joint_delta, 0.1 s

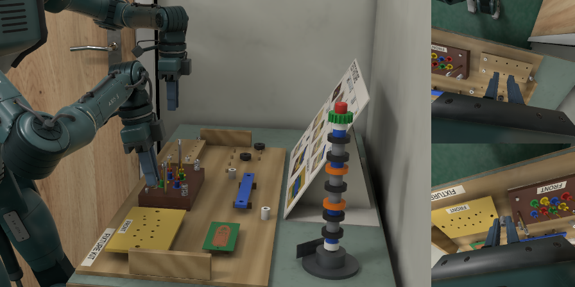R joints 47 21 -74 111 40 -98 79, 381 -33 90, 21 1 -98, 2 100 1, 13. L joints 39 68 -48 123 72 -94 48, 356 299 156, 0 0 -100, 1 100 0, 19. Torso joints 450. Base. Camera 669 -1205 557, -13 94 -31, 99 14 1

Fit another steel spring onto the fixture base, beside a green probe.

R495449479494483477538495 L500500500500500500500500 B500500500
